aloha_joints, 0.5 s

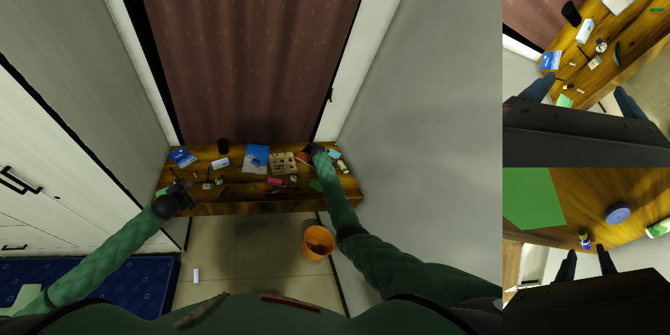R joints 28 14 -7 61 -21 -109 -64, 778 -501 49, -36 -56 -74, 84 -54 0, 38. L joints -7 44 -24 129 4 -60 -8, 606 281 211, 76 -6 -65, -56 -56 -60, 110. Torso joints 916. Base. Camera 139 0 912, 65 -1 -76, -1 -100 0
[-0.118, 0.776, -0.414, 2.251, 0.070, -1.042, -0.145, 1.00, 0.487, 0.243, -0.118, 1.072, -0.375, -1.909, -1.112, 0.34, 0.916, 0.000, 0.000, 0.000]

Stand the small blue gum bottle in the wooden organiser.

[-0.118, 0.776, -0.414, 2.251, 0.070, -1.042, -0.145, 1.00, 0.490, 0.243, -0.108, 1.048, -0.369, -1.904, -1.103, 0.34, 0.916, 0.000, 0.000, 0.000]
